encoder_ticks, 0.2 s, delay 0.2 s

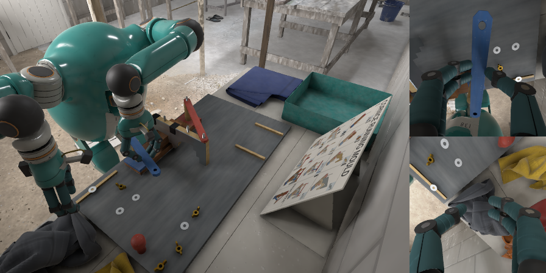R joints 104 106 -60 113 -70 98 -109, 421 -390 198, -1 0 -100, 82 -58 0, 34, tips 0 -27 145, 12 25 146, -12 24 146. L joints 137 13 -80 68 -72 91 -23, 432 -178 169, 1 2 -100, -30 -95 -2, 18, tips 0 19 145, 12 -16 146, -12 -16 146. Torso joints 376. Base. Camera 871 -473 686, -45 59 -67, 81 59 -2
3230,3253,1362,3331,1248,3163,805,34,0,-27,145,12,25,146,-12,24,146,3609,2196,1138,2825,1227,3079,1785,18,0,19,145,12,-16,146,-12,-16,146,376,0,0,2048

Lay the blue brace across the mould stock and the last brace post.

3229,3253,1362,3331,1248,3163,805,34,0,-27,145,12,25,146,-12,25,146,3611,2228,1172,2875,1222,3108,1584,4,0,2,138,12,-4,141,-12,-3,141,376,0,0,2048
